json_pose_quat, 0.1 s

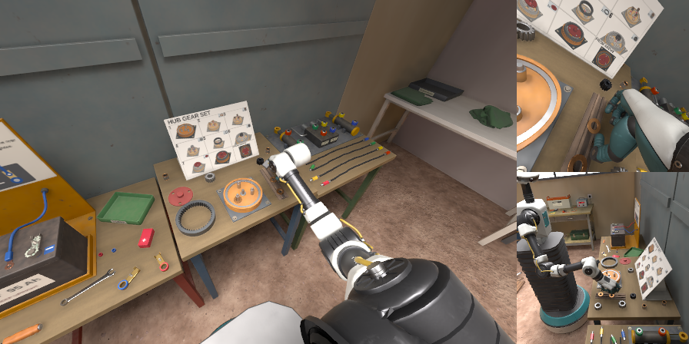R 542 -436 43, 0 0 -100, 98 -19 0, 26, tips 16 18 106, 16 75 108, 6 43 74, -10 40 66, -22 39 60. Base. Camera 94 -49 662, 58 -39 -72, -53 -85 3
{"arm": {"position": [0.542, -0.436, 0.043], "rotation": [0.001, -0.772, -0.636, -0.002], "gripper": 0.026, "thumb": [0.016, 0.018, 0.106], "index": [0.016, 0.075, 0.108], "middle": [0.006, 0.043, 0.074], "ring": [-0.010, 0.040, 0.066], "little": [-0.022, 0.039, 0.060]}, "base": [0.000, 0.000, 0.000]}

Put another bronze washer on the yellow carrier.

{"arm": {"position": [0.544, -0.438, 0.027], "rotation": [0.002, -0.766, -0.642, -0.002], "index": [0.017, 0.076, 0.108], "middle": [0.006, 0.044, 0.074], "ring": [-0.010, 0.040, 0.065], "little": [-0.021, 0.039, 0.059]}}
